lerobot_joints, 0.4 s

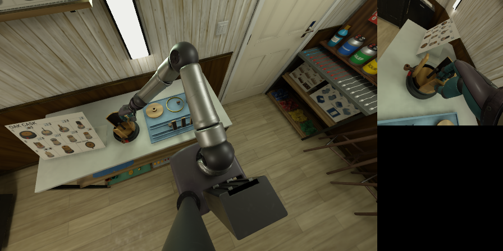R joints -2 63 37 93 60 6 -115, 507 366 186, 1 15 -99, 35 93 15, 7, tips 15 35 124, 24 56 126, 6 56 125, -10 42 56, -22 41 51. Torso joints 874. Base. Camera 1 132 918, 40 -15 -90, -35 -94 0
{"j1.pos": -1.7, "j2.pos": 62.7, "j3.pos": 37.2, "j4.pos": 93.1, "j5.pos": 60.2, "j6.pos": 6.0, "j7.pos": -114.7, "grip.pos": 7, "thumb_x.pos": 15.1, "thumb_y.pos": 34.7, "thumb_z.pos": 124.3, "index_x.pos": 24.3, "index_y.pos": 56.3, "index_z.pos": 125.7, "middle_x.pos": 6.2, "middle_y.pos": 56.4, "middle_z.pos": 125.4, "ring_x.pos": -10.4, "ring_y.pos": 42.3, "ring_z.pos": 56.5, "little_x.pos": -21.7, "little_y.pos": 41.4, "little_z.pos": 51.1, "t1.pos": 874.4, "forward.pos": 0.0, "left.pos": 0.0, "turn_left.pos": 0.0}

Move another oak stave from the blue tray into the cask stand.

{"j1.pos": -19.6, "j2.pos": 58.9, "j3.pos": 17.7, "j4.pos": 86.1, "j5.pos": 57.6, "j6.pos": 13.8, "j7.pos": -99.9, "grip.pos": 0, "thumb_x.pos": 16.0, "thumb_y.pos": 43.7, "thumb_z.pos": 121.5, "index_x.pos": 23.5, "index_y.pos": 52.3, "index_z.pos": 124.5, "middle_x.pos": 6.4, "middle_y.pos": 52.5, "middle_z.pos": 123.6, "ring_x.pos": -10.6, "ring_y.pos": 42.5, "ring_z.pos": 56.2, "little_x.pos": -21.0, "little_y.pos": 40.6, "little_z.pos": 51.6, "t1.pos": 874.4, "forward.pos": 0.0, "left.pos": 0.0, "turn_left.pos": 0.0}
